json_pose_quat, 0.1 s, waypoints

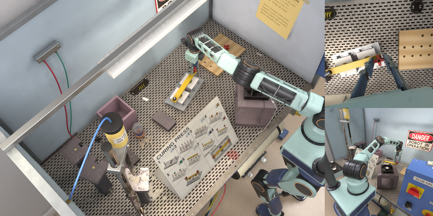R 731 41 108, 9 -1 -100, 20 -98 3, 36. Base. Camera -114 907 1746, 42 -30 -86, -70 -71 -9
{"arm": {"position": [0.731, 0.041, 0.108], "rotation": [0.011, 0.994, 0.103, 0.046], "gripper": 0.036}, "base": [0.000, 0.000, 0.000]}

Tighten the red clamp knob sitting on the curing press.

{"arm": {"rotation": [0.006, 0.994, 0.100, 0.045], "gripper": 0.000}}
